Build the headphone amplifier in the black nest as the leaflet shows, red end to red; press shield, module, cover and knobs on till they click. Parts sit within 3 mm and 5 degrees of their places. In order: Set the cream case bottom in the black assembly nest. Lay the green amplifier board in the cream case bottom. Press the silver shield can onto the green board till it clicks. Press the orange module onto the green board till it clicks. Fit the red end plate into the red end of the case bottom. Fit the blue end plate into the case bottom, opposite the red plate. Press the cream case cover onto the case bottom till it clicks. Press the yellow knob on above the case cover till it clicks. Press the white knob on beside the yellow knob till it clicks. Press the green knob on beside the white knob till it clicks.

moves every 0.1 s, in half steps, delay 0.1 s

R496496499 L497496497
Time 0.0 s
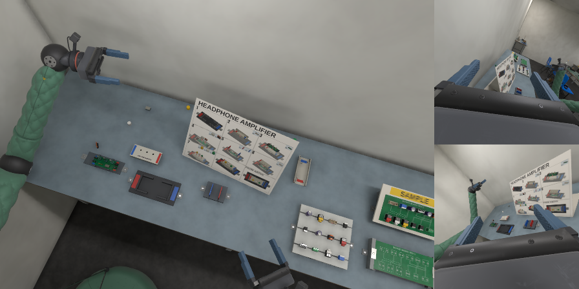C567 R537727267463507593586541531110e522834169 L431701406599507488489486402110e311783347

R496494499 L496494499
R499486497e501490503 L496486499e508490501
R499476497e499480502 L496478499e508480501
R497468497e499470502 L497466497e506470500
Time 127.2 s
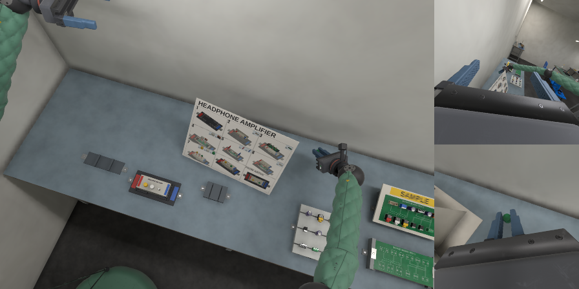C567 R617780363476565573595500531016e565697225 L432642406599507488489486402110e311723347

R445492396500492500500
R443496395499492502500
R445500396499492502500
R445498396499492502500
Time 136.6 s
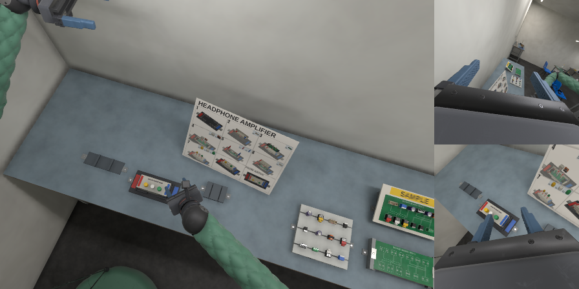C567 R472762324463564568588501547059e570696192 L431642405599507488489486402110e311723347

hold
hold
hold
hold
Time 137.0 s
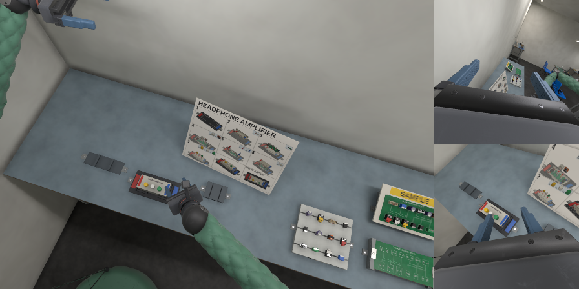C567 R472762324463564568588501547059e570696192 L431642406599507488489486402110e311723347

hold
hold
hold
hold
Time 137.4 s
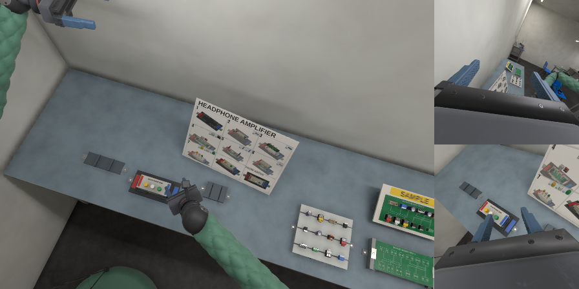C567 R472762324463564568588501547059e570696192 L431642406599507488489486402110e311723347

done
